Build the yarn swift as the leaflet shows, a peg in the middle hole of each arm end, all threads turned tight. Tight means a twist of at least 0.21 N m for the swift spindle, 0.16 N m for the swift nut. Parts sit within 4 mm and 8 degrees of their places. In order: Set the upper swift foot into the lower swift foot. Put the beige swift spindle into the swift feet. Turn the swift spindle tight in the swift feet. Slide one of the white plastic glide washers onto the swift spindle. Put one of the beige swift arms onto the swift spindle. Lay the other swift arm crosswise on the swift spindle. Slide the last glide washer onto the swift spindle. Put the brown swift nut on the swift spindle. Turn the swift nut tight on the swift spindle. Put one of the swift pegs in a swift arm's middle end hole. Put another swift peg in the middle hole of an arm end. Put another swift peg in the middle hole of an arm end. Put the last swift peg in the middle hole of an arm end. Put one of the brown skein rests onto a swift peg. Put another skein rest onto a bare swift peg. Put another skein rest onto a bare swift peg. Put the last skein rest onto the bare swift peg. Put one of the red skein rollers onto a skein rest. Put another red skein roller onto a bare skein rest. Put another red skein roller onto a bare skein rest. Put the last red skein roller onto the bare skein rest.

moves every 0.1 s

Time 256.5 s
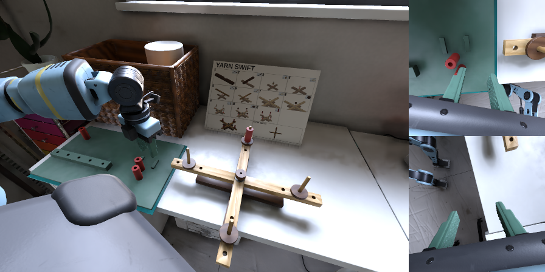C541 R603585275466593511530500595062e622553194 L456599344500600500584500446037e385544320 E539541

L463518489500492500500
L471514491500495500500
L484508495
L495503499
hold
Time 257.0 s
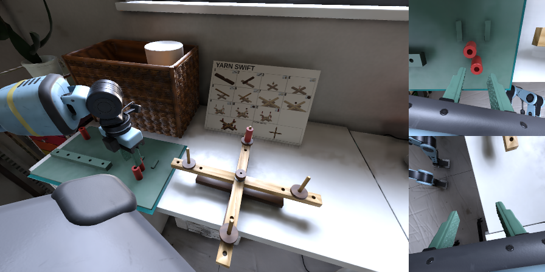C541 R603586275466593511530500595062e622553194 L446604341500600500587500451037e375547308 E539541

hold
L500511499
L499523498e501504499
L499528499
L500527500
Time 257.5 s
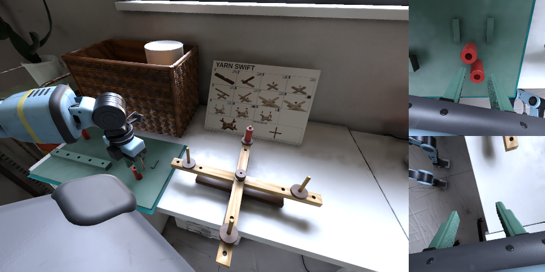C541 R603585275466593510530500595062e622553194 L445614341500600500587500451037e375548309 E539541

L500521500
L500515500
L500508500
hold
hold
hold
